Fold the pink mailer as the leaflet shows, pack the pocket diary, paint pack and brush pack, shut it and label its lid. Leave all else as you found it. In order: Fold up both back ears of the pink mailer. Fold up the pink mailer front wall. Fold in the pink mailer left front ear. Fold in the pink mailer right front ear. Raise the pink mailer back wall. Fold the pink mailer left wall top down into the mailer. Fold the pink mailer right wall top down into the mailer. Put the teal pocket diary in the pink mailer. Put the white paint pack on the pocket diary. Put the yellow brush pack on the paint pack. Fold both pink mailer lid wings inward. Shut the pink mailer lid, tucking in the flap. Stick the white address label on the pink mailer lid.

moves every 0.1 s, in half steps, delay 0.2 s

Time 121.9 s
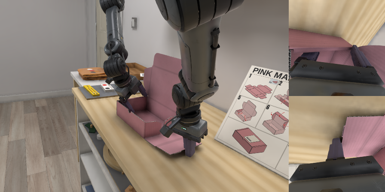C520 R545601393521596518427503569000e516490317 L501591471545580539555441559086e463487516

R490496505517512493500
R490496503508526499500
R490498505506534503500
R490498505507534507500
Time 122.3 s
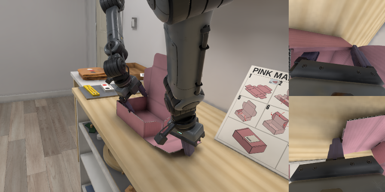C520 R545600393530591529432499573000e513488312 L501591471545580539555441559086e463487516

R493490507514526521500
R497480510523516538500
R495472512528506547500e531476487
R487466515530498549515e537476493
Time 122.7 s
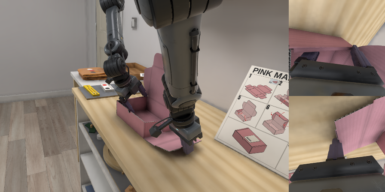C520 R544598394527592529450487586000e509489312 L501591471545580539555441559086e463487516

R476458522524488548500
R467452529514480543534
R463452537499476530500
R460456543487476515540
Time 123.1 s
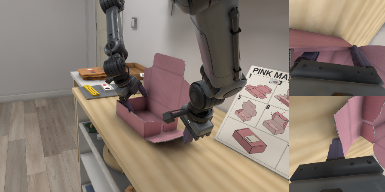C520 R541590398493588547457455578000e516485311 L501591471545580539555441559086e463487516

R460462547480484504540
R464466549474492498528
R464472551473496490500
R465478553473498486500
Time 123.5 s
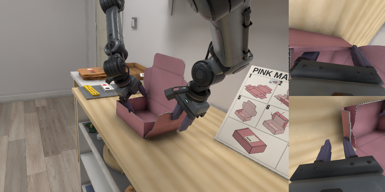C520 R534581407480591535451459577043e523486318 L501591471545580539555441559086e463487516

R463488553477500486500
R464502551483500489500
R468526541487500491500
R473542532
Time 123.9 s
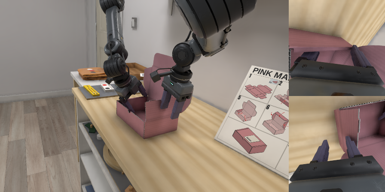C520 R527577419488598518447478582049e526492332 L501591471545580539555441559086e463487516

R482540521496500498500
R489530509
R492528505
R490530505498500500497
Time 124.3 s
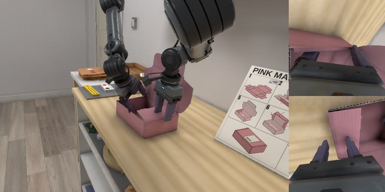C520 R523584425492599513446485583049e524497342 L501591471545580539555441559086e463487516

R490530505496500498500
R490528505496500498500
R492526501494498497500
R494526499492500495500
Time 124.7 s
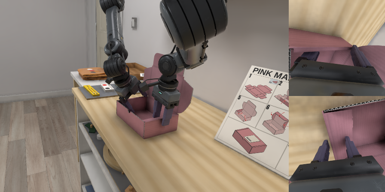C520 R522590427493599511446487583046e522499345 L501591471545580539555441559086e463487516

R496518498485500491500e501506536
R499508492475500484500
R503504492472500480500
R503502490471500482496
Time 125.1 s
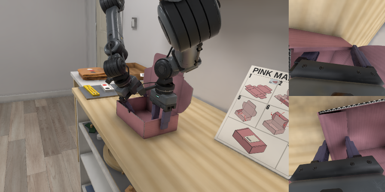C520 R522594427498600502445497584047e522500350 L501591471545580539555441559086e463487516

R505502488475500484500
R505502488479500486490
R505502486489500491490
R503504488500500500490
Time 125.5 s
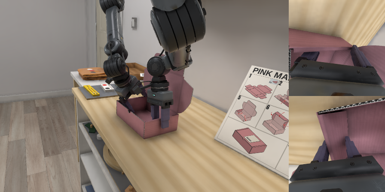C520 R523594426510598484447519582046e519503362 L500591471545580539555441559086e463487516

R503506488507500507490
R503508488509500507490
R503510488506498504490
R503510486500498500490
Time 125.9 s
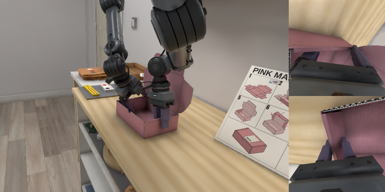C520 R524594424509598485447517583029e519503361 L501591471545580539555441559086e463487516

R503510488498498500490
R501510488496500498490
R501510488494500496490
R499512490492498495491
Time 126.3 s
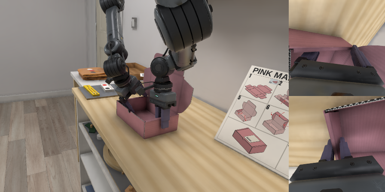C520 R524594424507599490446512584019e521502357 L501591471545580539555441559086e463487516

R499512492492498495491
R497512494494498496493
R497512494494498496493
R497512494494498496493
R497510494496498498500
R496506496500498500500
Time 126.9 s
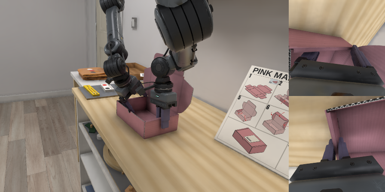C520 R525594423507599489447513584014e521502357 L501591471545580539555441559086e463487516

R494502496502498502532
R496502496500498500500
R496502496
hold
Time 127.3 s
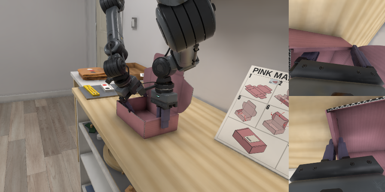C520 R524594423505600493446509584013e521501355 L501591471545580539555441559086e463487516

hold
hold
R498502496500496500537
R502504496506474501500
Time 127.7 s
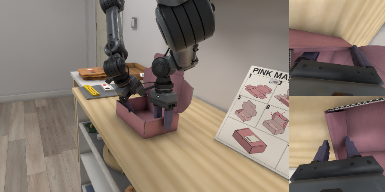C520 R524594423506599491446510583046e521501355 L501591471545580539555441559086e463487516

R508506497510450497500e540472475
R512498501511436483500e553464472
R511486507511430471500e556458475
R505478506509432463500e550458480
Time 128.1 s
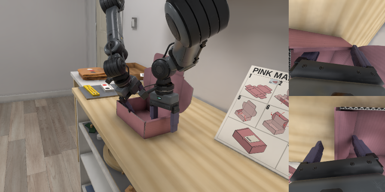C520 R526594424510599498427508567083e525498352 L501591471545581539555441559086e463487516

R505474506508436458500e545458488
R501476506504440456500e551456516
R499478510498442456500e559452565
R497488510491444463500
